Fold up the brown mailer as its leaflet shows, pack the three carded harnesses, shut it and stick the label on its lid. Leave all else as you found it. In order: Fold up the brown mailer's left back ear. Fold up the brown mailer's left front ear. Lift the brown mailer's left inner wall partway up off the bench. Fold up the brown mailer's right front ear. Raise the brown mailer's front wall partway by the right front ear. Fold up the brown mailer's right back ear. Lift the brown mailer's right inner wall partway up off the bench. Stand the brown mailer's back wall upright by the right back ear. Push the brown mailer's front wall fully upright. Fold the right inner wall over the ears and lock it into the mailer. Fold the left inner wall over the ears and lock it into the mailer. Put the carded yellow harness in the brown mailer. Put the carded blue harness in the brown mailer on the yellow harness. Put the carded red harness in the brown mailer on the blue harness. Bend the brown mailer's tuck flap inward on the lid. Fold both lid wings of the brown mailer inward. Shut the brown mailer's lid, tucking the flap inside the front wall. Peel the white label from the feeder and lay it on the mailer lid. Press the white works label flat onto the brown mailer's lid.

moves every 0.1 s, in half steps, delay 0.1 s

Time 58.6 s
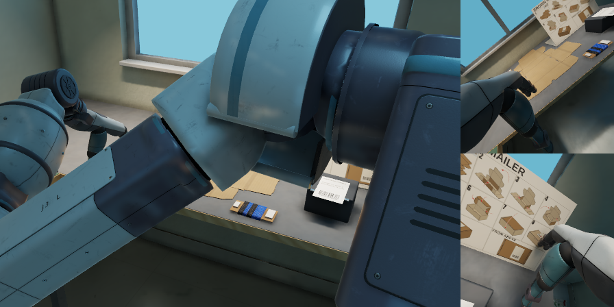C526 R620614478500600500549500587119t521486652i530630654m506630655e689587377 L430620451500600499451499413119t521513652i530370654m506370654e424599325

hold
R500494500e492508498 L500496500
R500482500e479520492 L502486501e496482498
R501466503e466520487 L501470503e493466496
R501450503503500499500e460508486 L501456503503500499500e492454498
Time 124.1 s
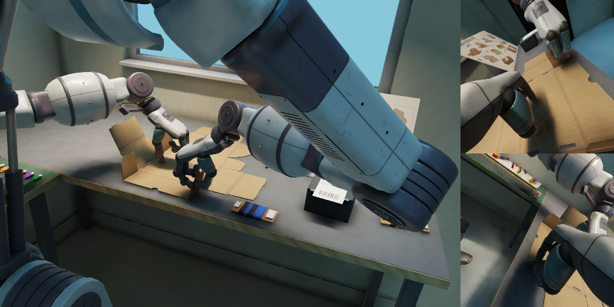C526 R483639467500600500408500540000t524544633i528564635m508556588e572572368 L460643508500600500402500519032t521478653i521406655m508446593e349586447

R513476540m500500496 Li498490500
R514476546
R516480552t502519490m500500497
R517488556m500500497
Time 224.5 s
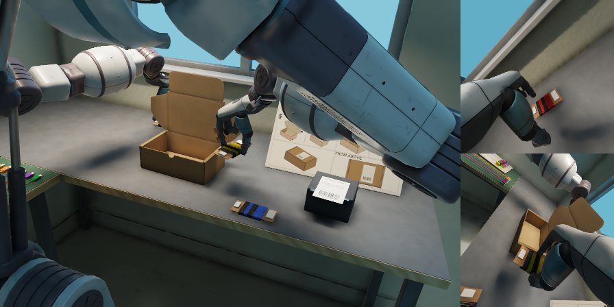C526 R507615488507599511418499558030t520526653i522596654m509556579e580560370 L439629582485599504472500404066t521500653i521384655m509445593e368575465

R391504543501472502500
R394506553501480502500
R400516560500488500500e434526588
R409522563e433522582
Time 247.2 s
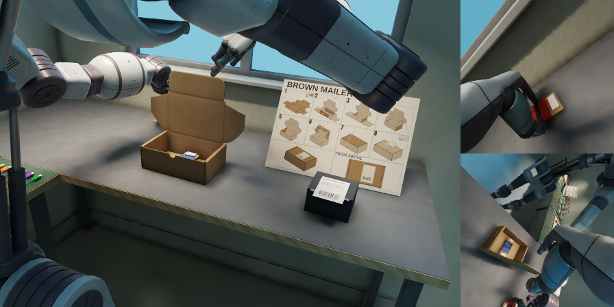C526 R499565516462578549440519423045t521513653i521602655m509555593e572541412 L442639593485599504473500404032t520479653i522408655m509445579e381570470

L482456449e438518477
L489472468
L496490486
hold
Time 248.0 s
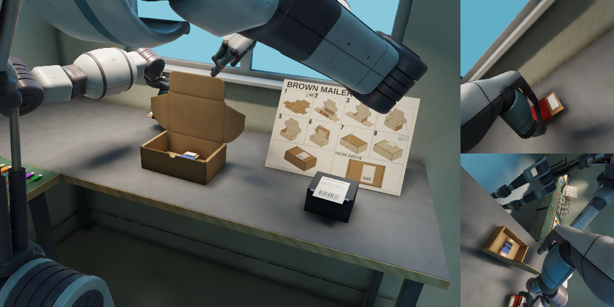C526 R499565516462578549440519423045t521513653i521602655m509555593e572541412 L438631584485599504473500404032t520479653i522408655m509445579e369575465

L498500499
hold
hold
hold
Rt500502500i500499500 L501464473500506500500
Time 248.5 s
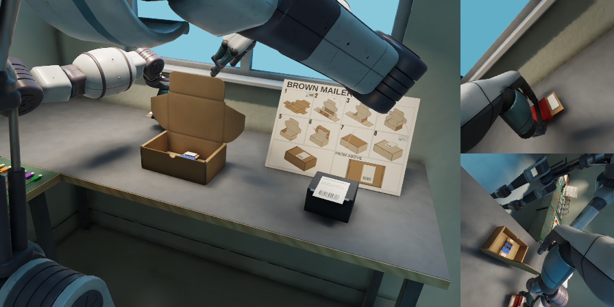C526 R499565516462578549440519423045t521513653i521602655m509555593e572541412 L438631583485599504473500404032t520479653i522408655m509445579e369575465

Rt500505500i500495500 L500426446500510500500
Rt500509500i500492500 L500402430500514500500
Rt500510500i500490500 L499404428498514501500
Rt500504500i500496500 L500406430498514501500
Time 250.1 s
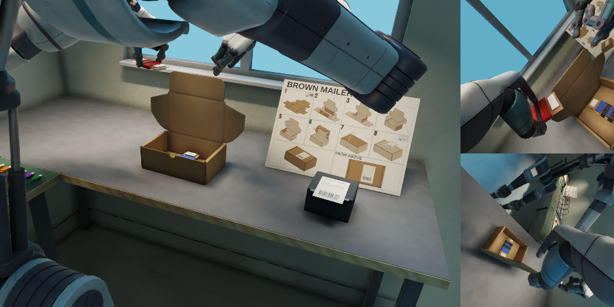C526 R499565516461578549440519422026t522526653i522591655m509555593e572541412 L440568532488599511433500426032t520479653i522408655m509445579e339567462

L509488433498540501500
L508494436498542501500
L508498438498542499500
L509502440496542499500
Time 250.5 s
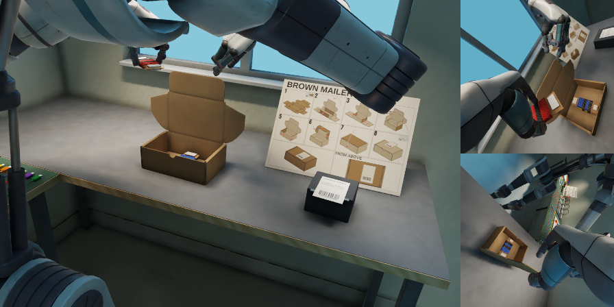C526 R499565516461578549440519422026t522526653i522591655m509555593e572541412 L442565518491599513415499447032t521479653i522408655m509445579e333566460

L509504440496540501500
L509506442498540501500
L510512446498540501500
L510520452498542499500
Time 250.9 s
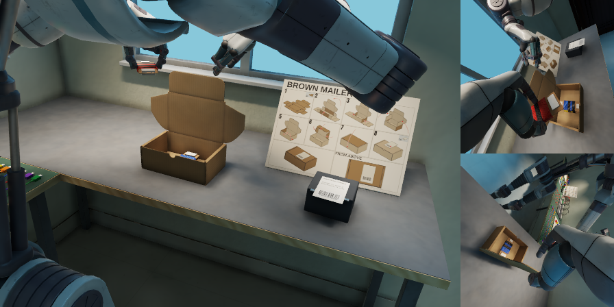C526 R499565516462578549440519423026t522526653i522591655m509555593e572541412 L443566506495599515404499473032t521479653i522408655m509445579e329566458

L510528458498542499500
L509550473498540501500
L509570487498538501500
L511592510498534501500
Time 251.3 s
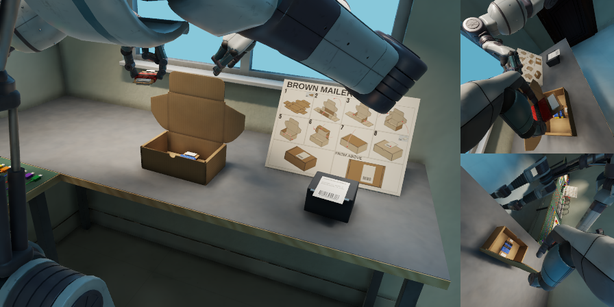C526 R499565516462578549440519423026t522526653i522591655m509555593e572541412 L445571498499599515400499501032t520479653i522408655m509445579e327566456

L509602527498528501500
L510610537500524500500
L509610541500520500500
L511608541500520500500
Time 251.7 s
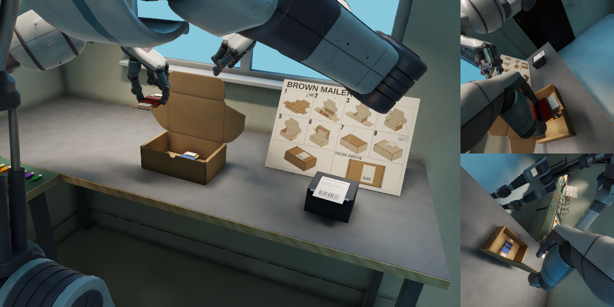C526 R499565516462578549440519423026t522526653i522591655m509555593e572541412 L448591502501599514402498522032t521479653i522408655m509445579e329570453

L517604539500520500500
L540592527502516499500
L570576514502512499500
L593554500
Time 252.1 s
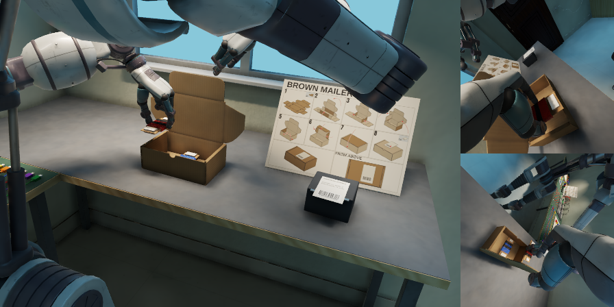C526 R499565516462578549440519423026t522526653i522591655m509555593e572541412 L451612509504599513406499535032t521479653i522408655m509445579e336575453

L598544495
L571554496
L537570498
L509566502
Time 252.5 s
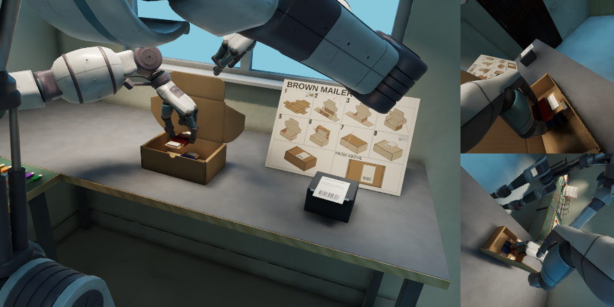C526 R500565516462578549440519423026t522526653i522591655m509555593e572541412 L469623509504599513407499537032t521479653i522408655m509445579e352580455

L501552502
L498538501
L499530498
L499516498
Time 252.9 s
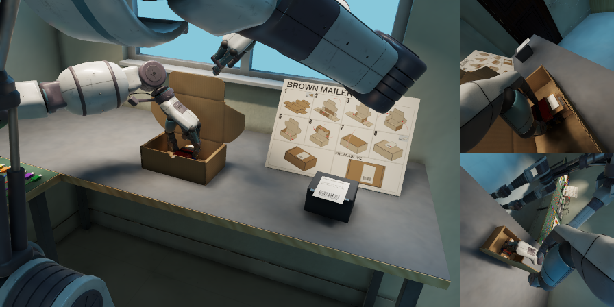C526 R499565516462578549440519423026t522526653i522591655m509555593e572541412 L470635509504599513407499537032t521479653i522408655m509445579e354583453

hold
L498504501
hold
hold
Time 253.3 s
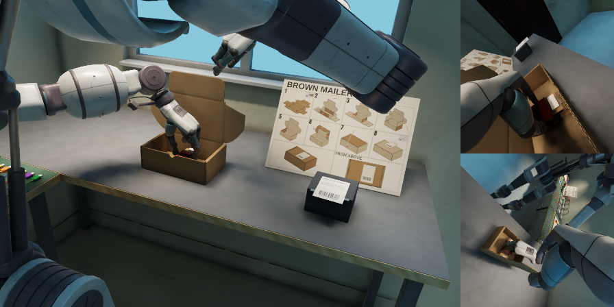C526 R499565516462578549440519423026t522526653i522591655m509555593e572541412 L470637509504599513407499537032t521479653i522408655m509445579e354583452

Lt501491499i501509499
Lt500499500i500501500
Lt500501500i500499500
hold
Lt500501500i500499500
hold
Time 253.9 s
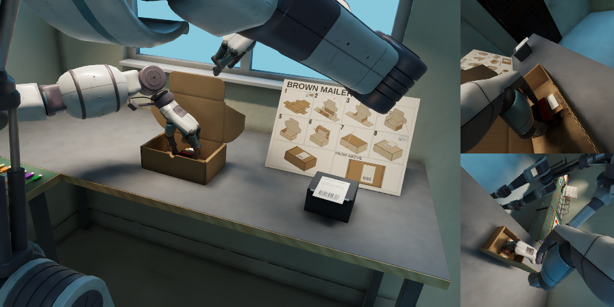C526 R499565516462578549440519422026t522526653i522591655m509555593e572541412 L470637509504599513407499537035t520480653i521406655m509445579e354583452

Lt500505500i500495500m500500501
Lt501508500i500490500m500501506
Lt501506500i500492500m500500507
Lt501502500i500496500m500500508
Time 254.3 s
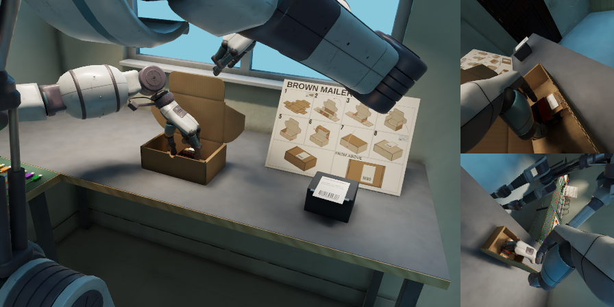C526 R499565516462578549440519423026t522526653i522591655m509555593e572541412 L470637509504599513407499537044t521486653i521399655m509446583e354583452

Lm500500507
Li500501500m500500506
hold
hold
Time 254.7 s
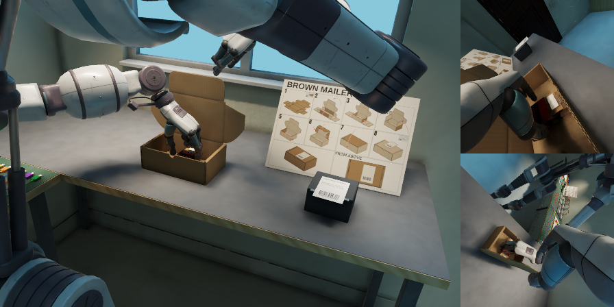C526 R499565516462578549440519423026t522526653i522591655m509555593e572541412 L470637509504599513407499537045t521487653i521397655m509446592e354583452

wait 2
L502480499
L502444499
L499412502500502500500
L491402505501506498500
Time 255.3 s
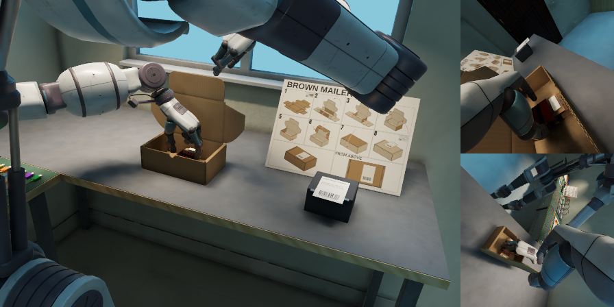C526 R499565516462578549440519422026t522526653i522591655m509555593e572541412 L470633509504599513407499537045t521487653i521398655m509445592e353582453

L480408511503514495500
L464412522508524490500
L454414531509530487500
L447420533511534487500
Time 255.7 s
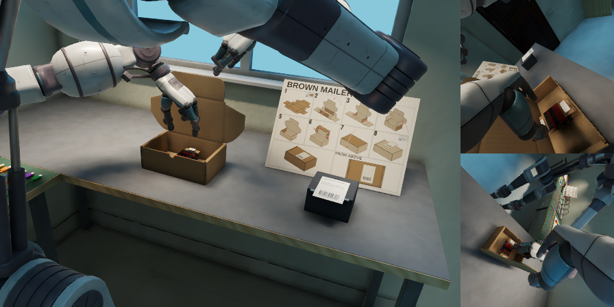C526 R499565516461578549440519423026t522526653i522591655m509555593e572541412 L467613511509598516411501545045t521487653i521398655m509445592e349576458

L447422533510534485500
L447430533510536485500
L447438535511536487500
L450450536511536487500
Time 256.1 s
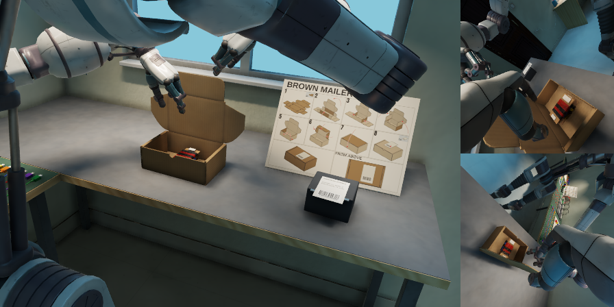C526 R499565516462578549440519423026t522526653i522591655m509555593e572541412 L457598518523595520424505565045t521487653i521398655m509445592e342569462

L447464535511534487500
L447478535511534487500
L447490535511534487500
L447502535511534487500
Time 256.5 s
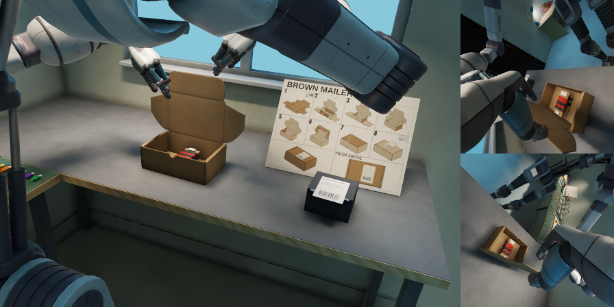C526 R499565516462578549440519423026t522526653i522591655m509555593e572541412 L447589525537590520443506582045t521487653i521398655m509445592e338564464

L448510537511534487500
L448516537513534486500
L450518536513534486500
L448522537513534486500
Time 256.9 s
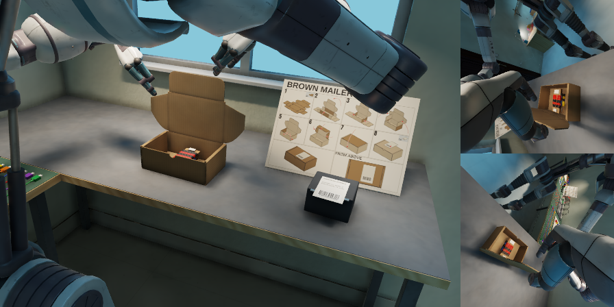C526 R499565516462578549440519423026t522526653i522591655m509555593e572541412 L437590532551584516464504593045t521487653i521398655m509445592e337562465

L460516529510528491500
L479510516
hold
hold
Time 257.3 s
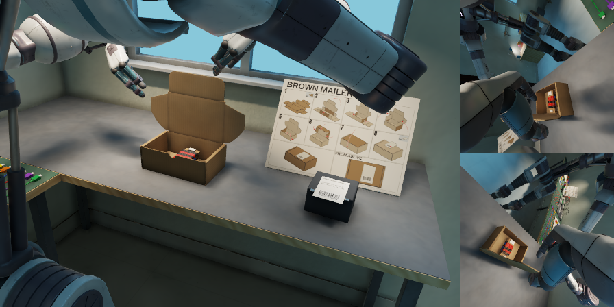C526 R499565516462578549440519423026t522526653i522591655m509555593e572541412 L430593537560579511482500598045t521487653i521398655m509445592e338560467

hold
L499500498500500500500
hold
R495510503t500503500i500497500 L500500500t500496500i500503500
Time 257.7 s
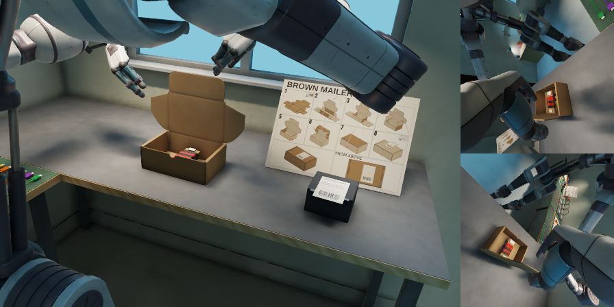C526 R499565516462578549440519423026t522526653i522591655m509555593e572541412 L430593537560580511482499598045t521487653i521398655m509445592e338560467

R483526507t500504500i500495500 Lt500493500i500507500
R474542511t500504500 Lt500490500i500510500
R470548512t500504500i501495500 Lt500499500i500502500
R473546514t500503500i501495500 Lt500495499i500505499m500500499
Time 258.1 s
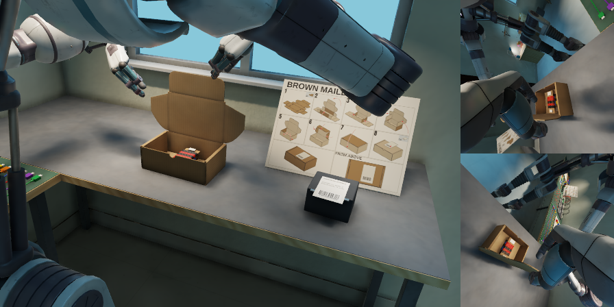C526 R496570517461578549440519422021t522529653i522587655m509555593e570543413 L430593537560580511482499598036t521481653i521404655m509445592e338560467

R472544512t500503500i501495500 Lt500499500i500503500m499500500
R478536510t499503500i500495500 Lt500496500
R486520504500498500500t499504500i500496500 Lt500501500i500499500m500500501
Ri500495500 Lt500496500i500505500m500501500
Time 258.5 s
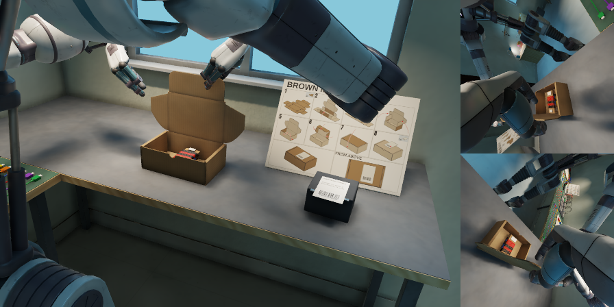C526 R491578519461578549440519422015t522533653i523581655m509555593e566547415 L430593537560580511482499598030t521478653i522408655m508445592e338560467

Rt500504500i500495500 Lt500499500i500501500m500500501
Rt500504500i500495500
Rt500504500i500495500 Lt500499500i500499500
Rt500504500i501495500
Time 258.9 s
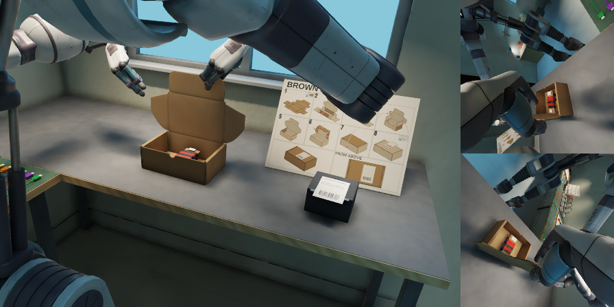C526 R491579519461578549440519422007t521537653i524575655m509555593e565548415 L430593537560580511482499598028t521476653i522409655m508446593e338560467

Rt500504500i501495500
Rt500504500i501495500
Rt500504500i500495500
Rt500504500i500496500
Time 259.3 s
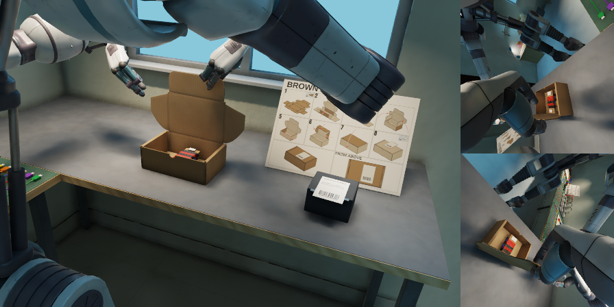C526 R491579519461578549440519422000t521542653i525569655m509555593e565548415 L430593537560580511482499598027t521475653i522409655m508446593e338560467

Rt500505500i500497500
R498504492507500496500t500502499i500497499
R493508481522502490500t500506498i501492497m500500497e526502464
R488512470534502487500t501510497i502489496m500499496
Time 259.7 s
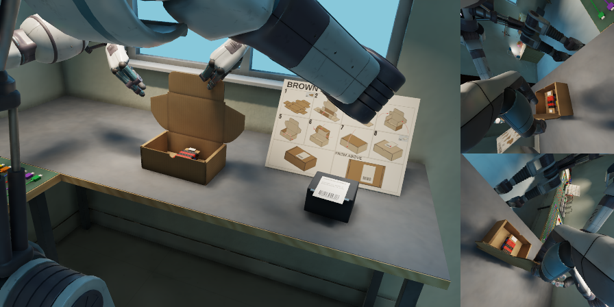C526 R491579519462578550441520422000t521544654i525566655m509555593e566548415 L430593537560580511482499598027t521475653i522409655m508446593e338560467

R487512466538500486500t502514496
R489518468540500485500i501493497m500500496
R491522473540502485500t502513496m500500496
R489528476540502485500m500500496
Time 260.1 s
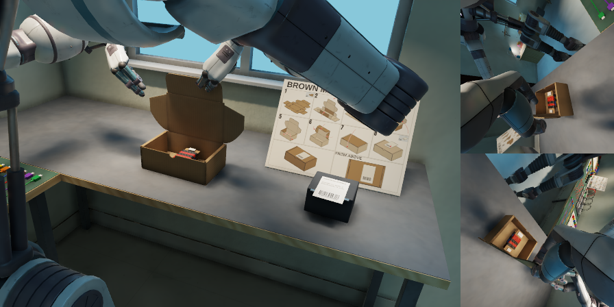C526 R488580514469567567443544430000t521543653i525562654m509554589e572550404 L430593536560579511482500598027t521475653i522409655m508446593e338560467

R492532477537502484500i501494497m500500496
R492536479537502484500
R493536483540500485500t504514496i500497498m500500496
R497536488540500485500
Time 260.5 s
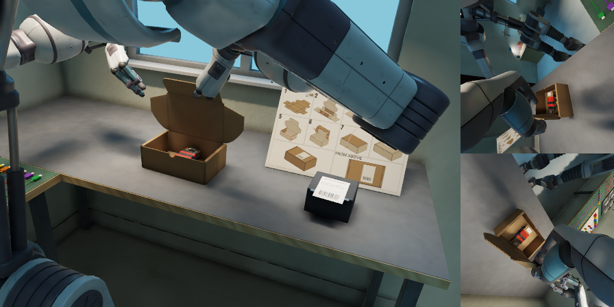C526 R487584510476550583449566445000t519542653i526559653m509554583e576553393 L430593536560579511482500598027t521475653i522409655m508446593e338560467

R498536494538502486500t505514496i500498499m500501497
R499536498537502484500
R500538500539502483500
R501536502540500485500m500501499
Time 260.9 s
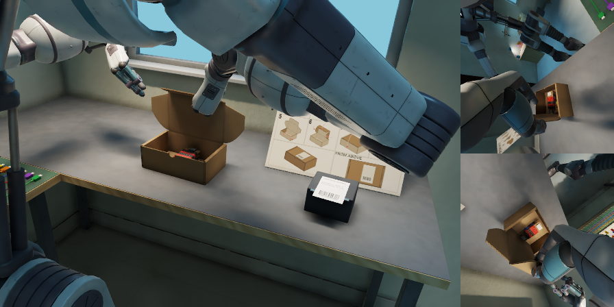C526 R486590508481529594456583465000t519542653i526559653m509555580e577559383 L430593537560579511482499598027t521475653i522409655m508446593e338560467

R502536506538500486500
R505536509538502486500t506514496i500498499
R506536513540502485500
R504536514540502485500
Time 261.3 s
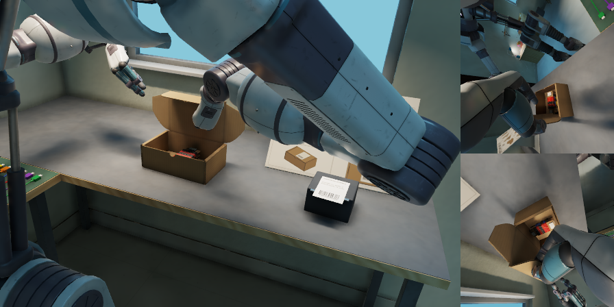C526 R487595510482506598466593488000t519543653i526559653m509556579e574567374 L430593537560579511482499598027t521475653i522409655m508446593e338560467

R506532513539502483500
R506530513537502484500
R504528514538502486500
R502518508525502491500
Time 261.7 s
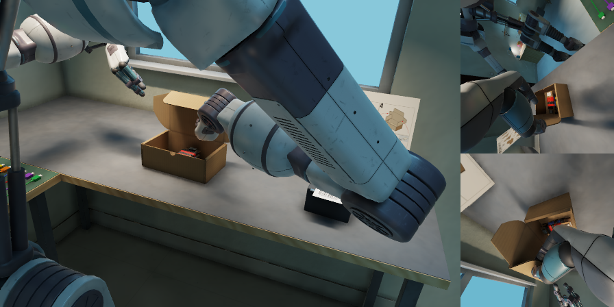C526 R487599512482482597476596513000t520543653i526559653m509556579e567577365 L430593537560579511482499598027t521475653i522409655m508446593e338560467

R496502493500502500500t507514496i500499499
R496484485481502507500
R495478483472500512500
R495480483468500513500e540454533
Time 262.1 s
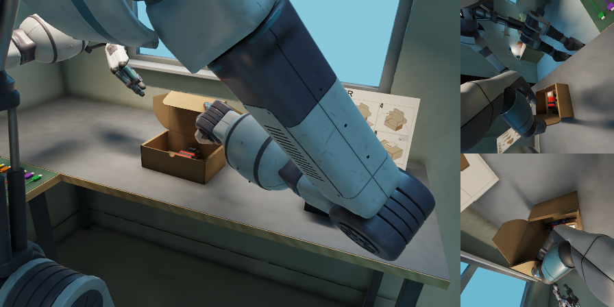C526 R487599512482477596478596519000t520543653i526560654m509556579e564580363 L430593537560579511482499598027t521475653i522409655m508446593e338560467

R496476485468500513500
R494474485468498513500
R497470488470498512500
R497476490475498509500
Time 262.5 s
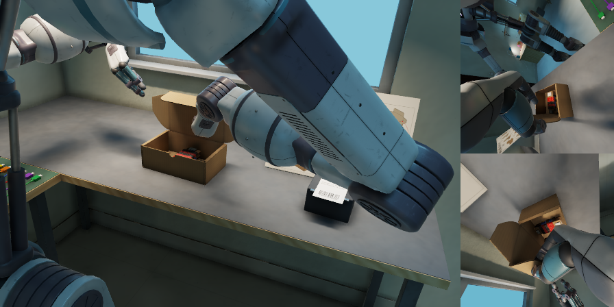C526 R486595508484496599469595499000t520543653i526560654m509556579e571571369 L430593537560580511482499598027t521475653i522409655m508446593e338560467

hold
hold
R500500500
hold
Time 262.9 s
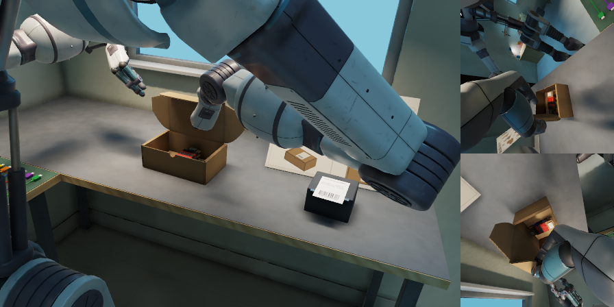C526 R485593507483506598466593489000t521543653i526560654m509556579e575566373 L430593537560580511482500598027t521475653i522409655m508446593e338560467

hold
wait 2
L501500502
hold
hold
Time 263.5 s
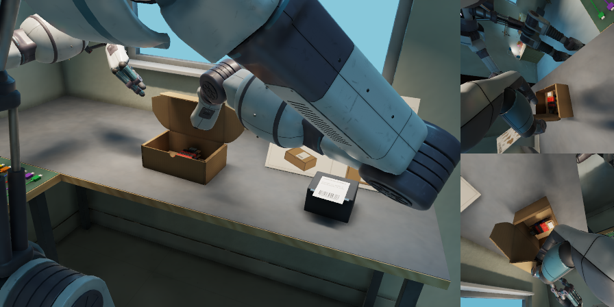C526 R485593507483506598466593489000t521543653i526560654m509556579e575566373 L430593537560579511482499598027t521475653i522409655m508446593e338560467

hold
Rt505510497
Rt502503499i500499500
Rt500499500i500501500
hold
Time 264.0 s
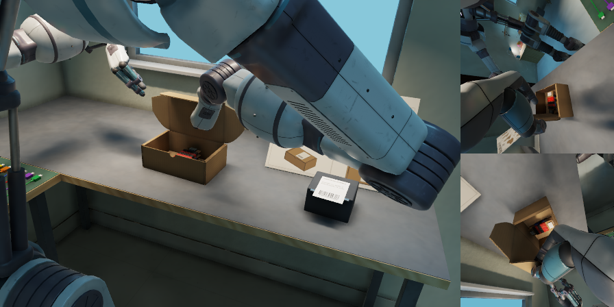C526 R485593507483506598466593489000t520542653i526560654m509556579e575566373 L430593537560579511482499598027t521475653i522409655m508446593e338560467

Ri500502501
Rt501501499
Rt501499500i499506502
Rt501495500i497516503m500499504
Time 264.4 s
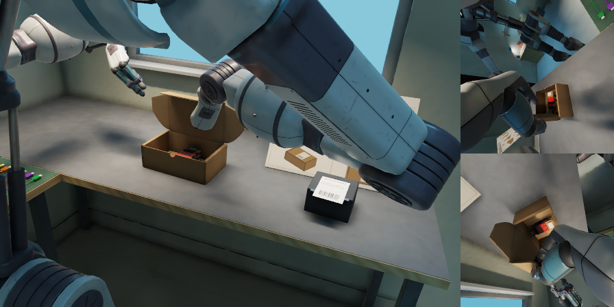C526 R485592507483506598466593489000t520539653i526561654m509556579e575566373 L430593537560579511482499598027t521475653i522409655m508446593e338560467

Rt502491500i497518501m500500507
Rt502487499m500500507
Rt502484499i498516499m500500507
Rt501487500i499513499m500499506
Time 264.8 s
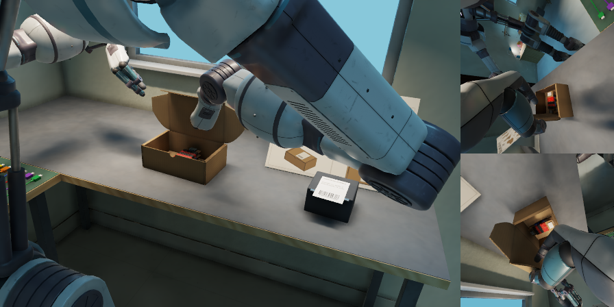C526 R485593507483506598466593489018t522528653i523577655m509556586e575566373 L430593537560580511482499598027t521475653i522409655m508446593e338560467

Rt500492500i499511499m500499505
Rt499499500m500500502
Rt499502501m500500502
Rt500503501
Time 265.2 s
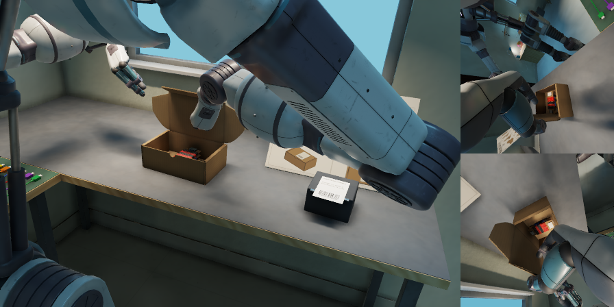C526 R485593507483506598466593489033t522519653i522590654m509555592e575566373 L430593537560579511482499598027t521475653i522409655m508446593e338560467

Rt500503500
Rt500503500
hold
Rt500502500
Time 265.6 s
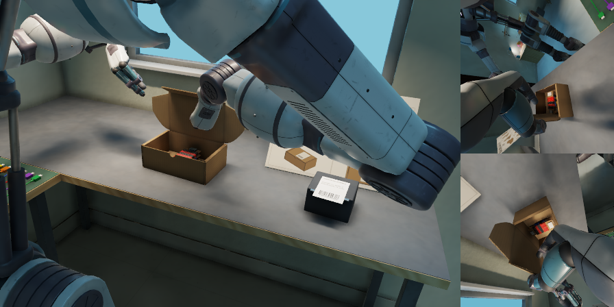C526 R485593507483506598466593489030t521522653i522591654m509554593e575566373 L430593537560580511482499598027t521475653i522409655m508446593e338560467

Rt500502500
hold
hold
hold
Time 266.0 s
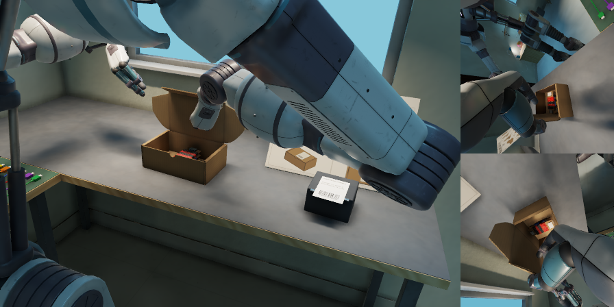C526 R485593507483506598466593489029t521523653i522591654m509554593e575566373 L430593537560580511482499598027t521475653i522409655m508446593e338560467

R501500496498500501500
R502490477492500502500
R506480453487500506500
R508472438483500507500
